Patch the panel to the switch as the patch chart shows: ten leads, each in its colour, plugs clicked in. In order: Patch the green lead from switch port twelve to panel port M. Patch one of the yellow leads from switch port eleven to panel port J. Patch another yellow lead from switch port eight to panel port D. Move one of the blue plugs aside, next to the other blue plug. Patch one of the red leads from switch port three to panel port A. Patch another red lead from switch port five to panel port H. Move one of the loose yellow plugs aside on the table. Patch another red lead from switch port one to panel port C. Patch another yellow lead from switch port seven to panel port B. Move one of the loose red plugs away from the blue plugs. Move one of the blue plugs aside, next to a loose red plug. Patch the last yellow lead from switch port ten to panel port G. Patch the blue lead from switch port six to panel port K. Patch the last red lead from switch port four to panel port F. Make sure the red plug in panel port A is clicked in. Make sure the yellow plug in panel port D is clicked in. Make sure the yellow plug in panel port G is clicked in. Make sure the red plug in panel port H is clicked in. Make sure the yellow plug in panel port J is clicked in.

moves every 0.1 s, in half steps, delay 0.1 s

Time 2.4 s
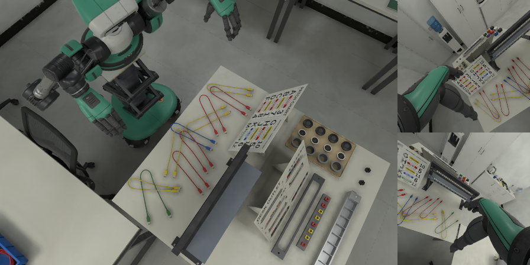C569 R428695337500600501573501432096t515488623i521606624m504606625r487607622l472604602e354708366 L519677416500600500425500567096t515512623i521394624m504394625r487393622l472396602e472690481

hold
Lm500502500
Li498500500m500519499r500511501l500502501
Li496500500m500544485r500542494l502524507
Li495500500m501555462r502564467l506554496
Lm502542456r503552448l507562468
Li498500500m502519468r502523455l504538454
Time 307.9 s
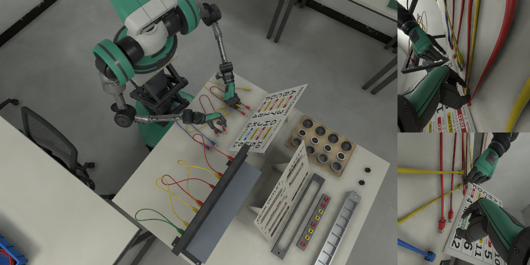C569 R533818378564559450562499578016t515525625i515568625m506544574r490540566l479539559e406798387 L556827417569559458553500585012t515472624i515435626m507455564r490457557l478459551e518779537

Lm500501507r500502506l501502504
L500492500m500500505l501502503
L500484500t500502500i500498500r500501505
L502472500500502500500r500500502l500500502
L508466501m499500502r500500502
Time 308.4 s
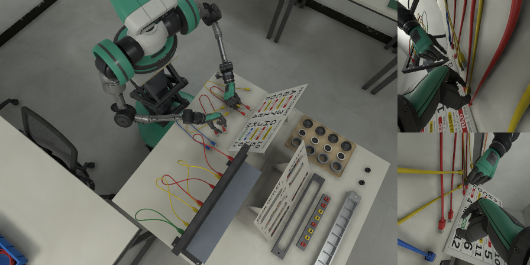C569 R533818378564559450562499578016t515525625i515568625m506544574r490540566l479539559e406798387 L556826417569559458552500585012t515473624i515434625m507457573r490460564l479462557e519778537

L522468502500506500500r500500501
L535480500500508500500l500499501
L545488499500510500500
L544490501500510500500
L538490502500508500500
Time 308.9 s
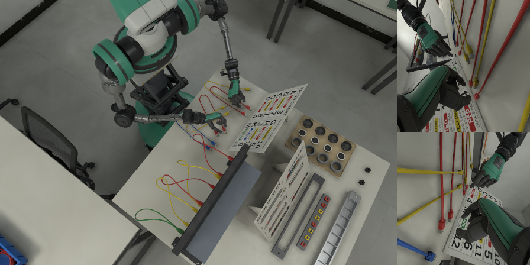C569 R533818378564559450562499578016t515525625i515568625m506544574r490540566l479539559e406798387 L562820417567559454557500582015t515474624i515432625m506457574r490460566l479461559e528769537

L526494502
L512498502
L502500502500502500500
hold
L500500500
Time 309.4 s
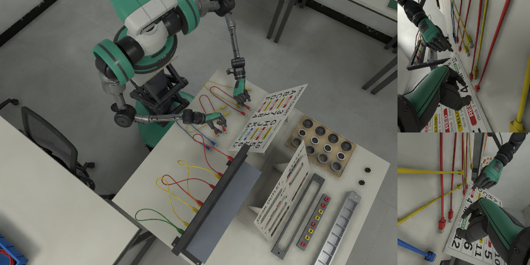C569 R533818378564559450562499578016t515525625i515568625m506544574r490540566l479539559e406798387 L568819417565559452560500580015t515474624i515432625m506457574r490460566l479461559e535760536

hold
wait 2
L503504496
L507512493
L510524489498502500500
L512530488
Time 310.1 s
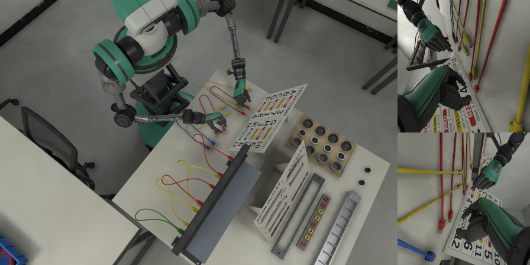C569 R533818378564559450562499578016t515525625i515568625m506544574r490540566l479539559e406798387 L569820417565559451560500580015t515474624i515432625m506457574r490460566l479461559e536761535

L510530489
L505528493
L500522498
L500514500
hold
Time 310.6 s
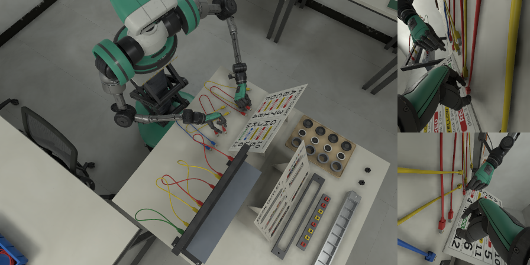C569 R533818378564559450562499578016t515525625i515568625m506544574r490540566l479539559e406798387 L571827415564558450561500579015t515474624i515432625m506457574r490460566l479461559e538763531

hold
hold
Lt500496500i500504500
hold
Li500505500
Lt500497500i500505500
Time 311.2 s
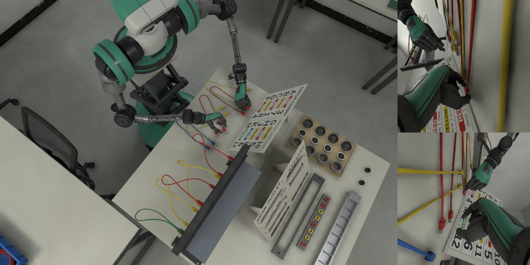C569 R533818378564559450562499578016t515525625i515568625m506544574r490540566l479539559e406798387 L571828415564558450561500579011t515471624i515434625m506457574r490460566l479461559e538763531

Lt500497500i500505500
Li500506500
Lt500497501i501506500
Lt500497501i501507500
Lt500496500i501508499
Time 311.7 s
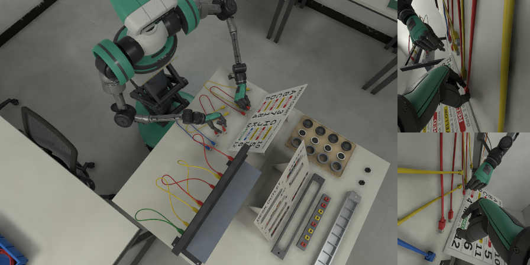C569 R533818378564559450562499578016t515525625i515568625m506544574r490540566l479539559e406798387 L571828415564558450561500579004t515468625i515440626m506457575r490460566l479461559e538763531

Li501506498
Lt501489496i502512495m500500498r500500498l500500499
Lt502483494i503518493m501500497r500500497l501500497
L500500500t502480493i503520492e500500500
L500496500i504520492m500500497r500500497l501499497e500500500
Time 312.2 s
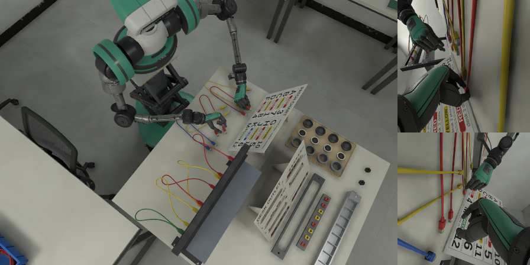C569 R533818378564559450562499578016t515525625i515568625m506544574r490540566l479539559e406798387 L571828415564558450561500579001t515466624i516442626m506457572r490460564l479461557e538763531

R503500505 L502490502m500500497r500500497l501500498e501492504
R509500510 L507482507t501487496i502514495m500500497l500500498e505482507
R515500517 L510480516t502490496i499513495m500500497r500500497l500500498e513466508
R521500522 L515480521500502502500t504493498i498510497m500500497l500500498e521450508
R526500529500498500500 L520484526t504491498m500500497r500500497l500499498e517452509
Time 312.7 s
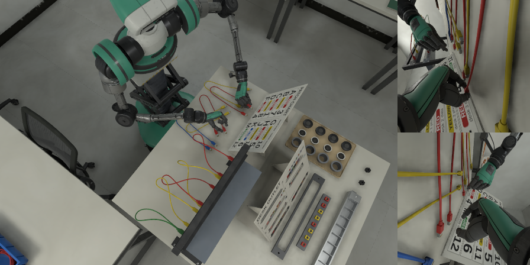C569 R535818380564559450562499579016t515525625i515568625m506544574r490540566l479539559e408798388 L572825417564558450561500579002t514466624i516442626m506457568r490460560l479460554e539759532

R529500533 L527486531500500500500i501509497m500500497r500499497l500499498e492482521
R541500545500496500500 L532486542t501490497m500500497e472508532
R551502557500496500500e550492504 L538486553m500499498l500499499
R562502565500494500500e560484492 L545486560m500499498r499499499
R567502570498494500500e566484505 L551486561t501489497i502512496l500499499
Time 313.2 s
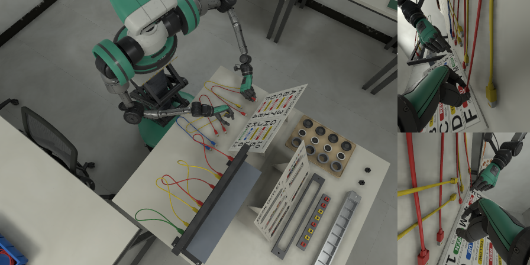C569 R545819391565559452560500580016t515525625i515568625m506544574r490540566l479539559e417799391 L580821427564559450561501579002t516466624i516442626m507456564r491459557l479459551e537756538

R565504572500494500500 L542490554t501487496i502513495r499499499
R558502566 L534492540t501485495i503515494r500498499
R544500550500496500500 L520494524t501484495i503517494
R529500533 L510498512t501489497i502511497
R514502514 L502498502t501491497i501509497
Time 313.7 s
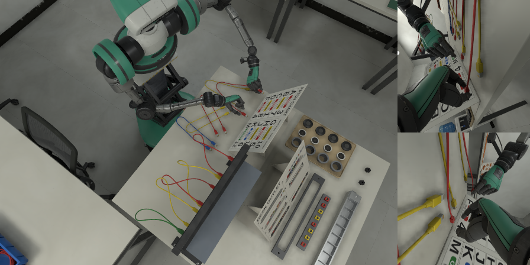C569 R559819406566559454557501582016t515525625i515568625m506544574r490540566l479539559e432796396 L588819437564559450561501579002t516466624i516442626m507455563r490457556l478458551e531756543

R505500505
hold
hold
hold
R504504499500504500500
R509510495500510500500e507500507
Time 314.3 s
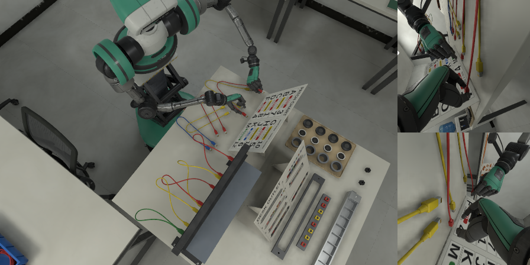C569 R561819407567559454557500582016t515525625i515568625m506544574r490540566l479539559e434795397 L588819437564559450561500579003t516466624i516442626m507455563r490457556l478458551e531756543

R515520494502516498500e512498512
R518526491500518498500e516496515
R515528494500514500500e514496514
R508524499500508500500e509496506
R502518500e503498496
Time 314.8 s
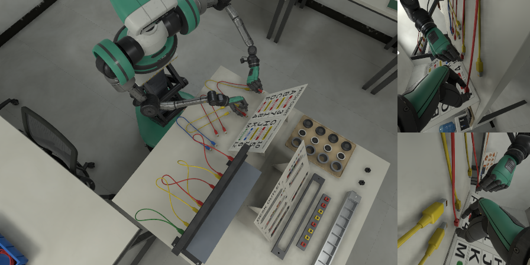C569 R564825405561559447566500575016t515525625i515568625m506544574r490540566l479539559e437795400 L588819437564559450561500579003t516466624i516442626m507455563r490457556l478458551e531756543

R500512500e501498492
Re501498492
R500502500
hold
Rt500504500i500498500
Rt500506500i500496500
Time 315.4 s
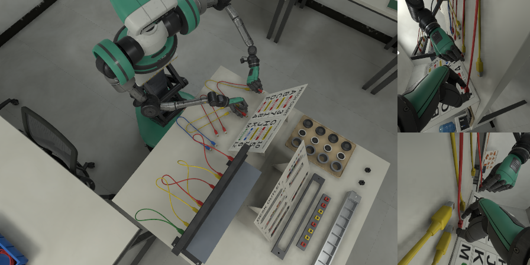C569 R564827405560559446567500575016t515525625i515568625m506544574r490540566l479539559e438794399 L588819437564559450561500579003t516466624i516442626m507455563r490457556l478458551e531756543

Rt500506500i500496500
Rt500505500i500495500
Rt500505500i500495500
Rt500505500i500495500
Rt500505500i500495500
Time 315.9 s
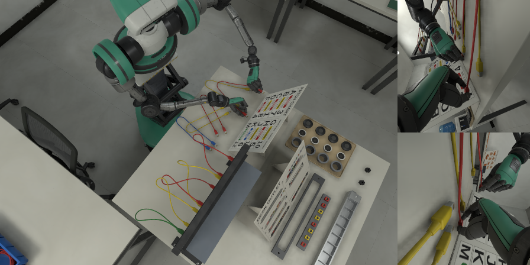C569 R564827405561559446567500575005t515533625i516562625m506544574r490540566l479539559e438794399 L588819437564559450561500579003t516466624i516442626m507455563r490457556l478458551e531756543

Rt500501499i500499499
Rt501508497i501492497m500500499r500500499l500500499
Rt502515495i503486495m500500497r500500497l500500497
R500498500t502519493i503482494
R500492500m500500497r500500497 Lt500491498
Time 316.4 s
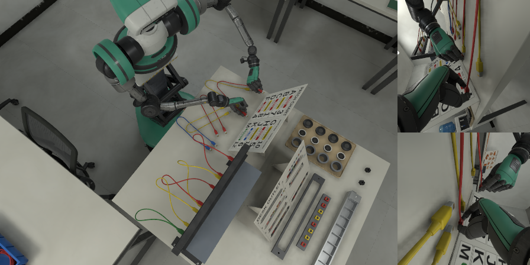C569 R564827405561559446567500575002t515535624i516559625m506544573r490540565l479539558e438794399 L588819437564559450561500579003t516466624i516442626m507455563r490457556l478458551e531756543

R500482500m500500497r500500497l501501498e503494484
R498468500i503483493m500500497l501501498e505490472
R498460500m500500497r500500497l501501498e506486464
R500462500m500500497r500500497l500500498e507486471
R500474500e506488477
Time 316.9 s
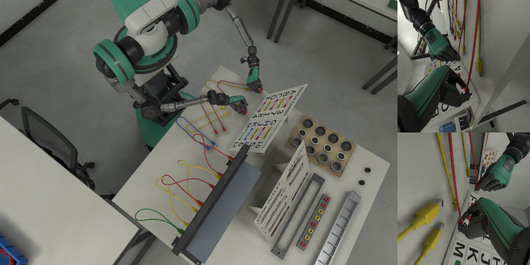C569 R564822405561559446567500574001t515536624i516559625m506544569r491540561l479540555e438793395 L588819437564559450561500579003t515467625i516442626m507455563r490457556l478458551e531756543

R500486500m500500497r499501497l500500498e504494488
Re501498494
Rm500500497l500501498
hold
Rm500501498r500501499l500501499
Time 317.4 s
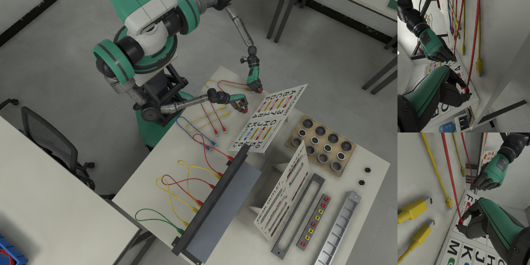C569 R564818405560559446567500575001t515536624i516559625m506544564r490541557l478541552e439791392 L588819437564559450561500579003t515467625i516442626m507455563r490457556l478458551e531756543

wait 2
Rr500502499 Le494510501
Le484528499
Le472544499
Le466554496
Le461562491
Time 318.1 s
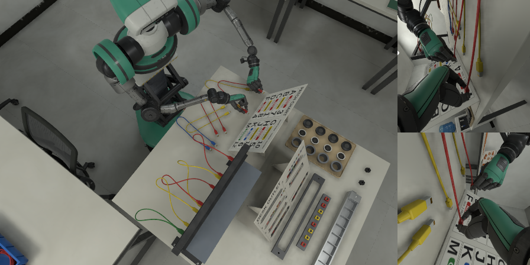C569 R564818405560559446567500575001t515536624i516559625m507545563r490543556l478541551e439791392 L588819437564559450561501579003t515467625i516442626m507455563r490457556l478458551e529761543

L502500502e458566485
Le453568478
Le452572470
Le450572461
L502500502e451570451
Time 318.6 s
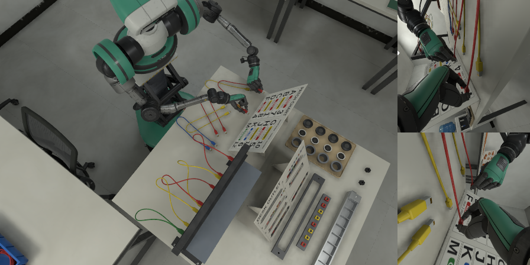C569 R564818405560559446567500575001t515536624i516559625m507545563r490543556l478541551e439791392 L588819437564559450562501579003t515467625i516442626m507455563r490457556l478458551e518777539

Le459556453
hold
hold
hold
hold
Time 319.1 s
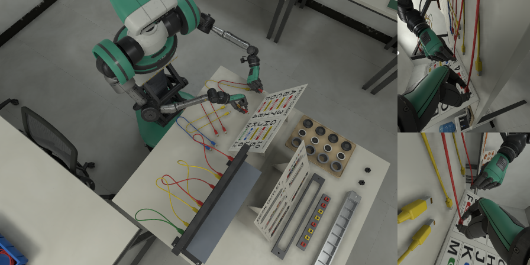C569 R564818405560559446567500575001t515536624i516559625m507545563r490543556l478541551e439791392 L588820437563559450562501579003t515467625i516442626m507455563r490457556l478458551e510788531

R498488500 L498488500
R498472500 L498472500
R500446500 L498444500
R500422500 L498424500
R497400495 L497404495500500498500
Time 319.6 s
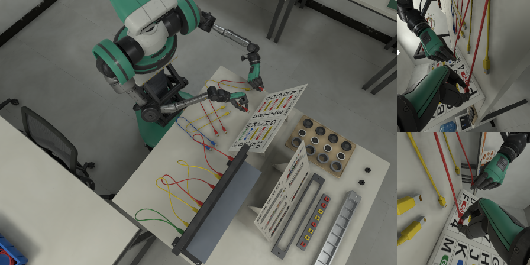C569 R564811405560559446567500575001t515536624i516559625m507545563r490543556l478541551e440790390 L588812437564559450561501579003t515467625i516442626m507455563r490457556l478458551e511787532

R492392489502502502500 L494400489
R484394473504502503500 L486412473
R477402456505502505500 L479434456498500498500
R466414436507502507500e496462439 L470458436e522502477
R460422424509502510500e488442411 L464474423497500495500
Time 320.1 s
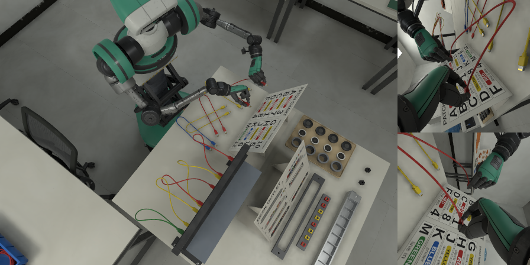C569 R561786399559561447567499574001t515536624i516559625m507545563r490543556l478541551e443785383 L585792431565558450561500579003t515467625i516442626m507455563r490457556l478458551e518782534

R453428415508502511500t503518494e479434405 L459482416497500495500
R452430411508502511500e475452431 L457484416497500495500t501488496i501511496
R450434409509500510500e471470453 L457480418497498495500t501486496i502513496
R448442408507498507500 L456478420t502485495i503515495
R445448404505496505500 L458476422t502483494i503517494
